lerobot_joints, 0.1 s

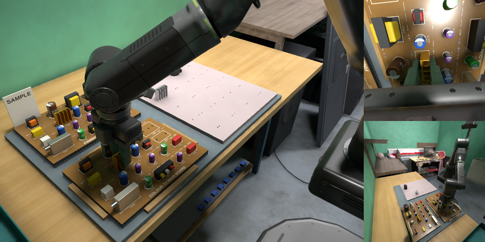R joints -46 56 68 -1 56 137, 525 390 814, 1 0 -100, -100 1 -1, 19. Torso joints 416. Camera 112 680 1291, 50 -62 -60, -77 -64 1
{"j1.pos": -46.3, "j2.pos": 55.8, "j3.pos": 67.9, "j4.pos": -0.6, "j5.pos": 55.9, "j6.pos": 137.4, "grip.pos": 17, "t1.pos": 416.3}

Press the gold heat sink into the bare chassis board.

{"j1.pos": -46.1, "j2.pos": 55.9, "j3.pos": 67.4, "j4.pos": -0.1, "j5.pos": 56.6, "j6.pos": 137.5, "grip.pos": 31, "t1.pos": 416.9}
